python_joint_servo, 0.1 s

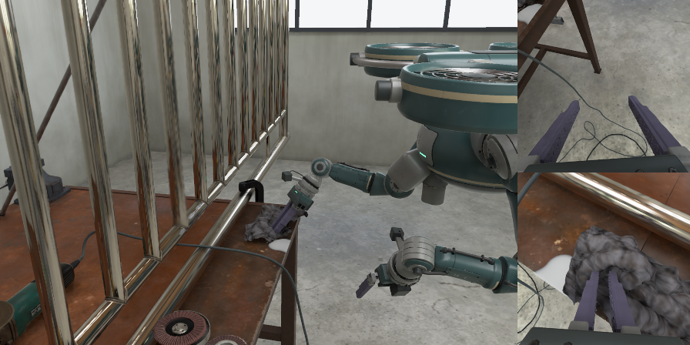R joints 23 -6 21 80 10 -70 139, 482 -205 757, 58 19 -79, 33 -94 1, 15. L joints -22 5 0 125 39 -87 110, 219 77 744, 19 -58 -79, -97 -25 -5, 80. Torso joints 514. Camera 397 1006 1379, 10 -93 -34, -99 -11 -1
right.servo_j([0.408, -0.113, 0.364, 1.394, 0.169, -1.221, 2.421])
right.gripper.move(0.015)
left.servo_j([-0.391, 0.091, -0.007, 2.176, 0.686, -1.518, 1.912])
left.gripper.move(0.080)
torso.move(0.514)

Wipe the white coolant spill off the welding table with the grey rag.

right.servo_j([0.309, -0.175, 0.331, 1.544, 0.146, -1.301, 2.420])
left.servo_j([-0.396, 0.092, -0.005, 2.179, 0.688, -1.517, 1.911])
